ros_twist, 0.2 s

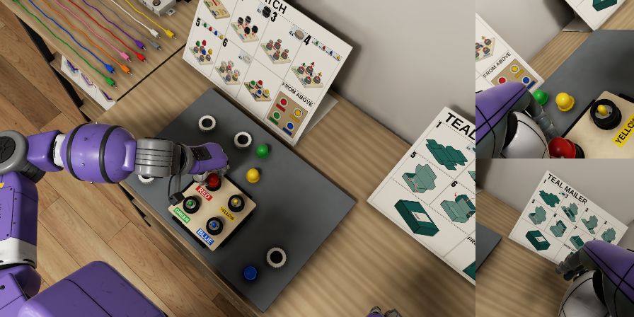R 500 -180 269, 0 0 -100, 100 0 0, 96, tips 15 -12 123, 21 106 124, 4 106 125, -13 107 122. L 537 245 78, 1 0 -100, -98 17 -1, 12, tips 16 -27 124, 15 -64 126, 7 -45 63, -10 -43 55. Base. Camera 350 -79 987, 26 33 -91, 77 -63 0

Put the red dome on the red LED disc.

right_twist: {linear: {x: 0.000, y: 0.000, z: 0.000}, angular: {x: 0.00, y: 0.00, z: 0.00}}
right_gripper: {position: 0.096}
right_thumb: {thumb_x: 0.000, thumb_y: 0.000, thumb_z: 0.000}
right_index: {index_x: 0.000, index_y: 0.000, index_z: 0.000}
right_middle: {middle_x: 0.000, middle_y: 0.000, middle_z: 0.000}
right_ring: {ring_x: 0.000, ring_y: 0.000, ring_z: 0.000}
left_twist: {linear: {x: -0.002, y: 0.000, z: -0.006}, angular: {x: 0.00, y: 0.00, z: 0.00}}
left_gripper: {position: 0.000}
left_thumb: {thumb_x: 0.000, thumb_y: 0.000, thumb_z: 0.000}
left_index: {index_x: 0.000, index_y: 0.000, index_z: 0.000}
left_middle: {middle_x: 0.000, middle_y: 0.000, middle_z: 0.000}
left_ring: {ring_x: 0.000, ring_y: 0.000, ring_z: 0.000}
cmd_vel: {linear: {x: 0.000, y: 0.000}, angular: {z: 0.00}}
